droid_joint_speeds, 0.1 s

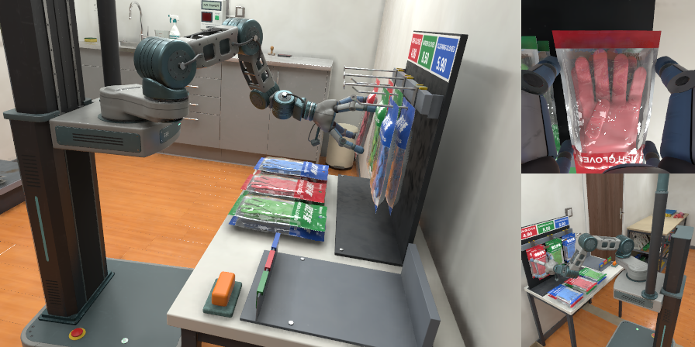R joints 30 -85 69 86 71 -22 14, 743 169 212, 99 -11 -12, 16 69 70, 160, tips 0 -91 156, 91 0 156, 0 91 156, -90 0 156. Torso joints 573. Base. Camera 525 -979 489, -8 92 -38, 99 11 7

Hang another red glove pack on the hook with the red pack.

[-0.03, 0.06, 0.00, -0.03, -0.04, -0.02, -0.05, 0.07, 0.000, 0.000, 0.000, 0.000, 0.000, 0.000, 0.000, 0.000, 0.000, 0.000, 0.000, 0.000, 0.000, 0.000, 0.000, 0.00]
